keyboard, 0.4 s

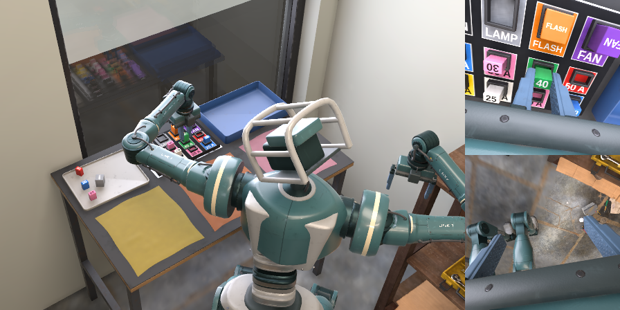R 606 1340 1222, 0 100 0, 95 0 -31, 110. L -132 1436 1563, 0 100 0, 80 0 60, 22. Base. Camera 1493, 2 70 71, 100 -3 0

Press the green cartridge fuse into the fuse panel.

L> f8 x22
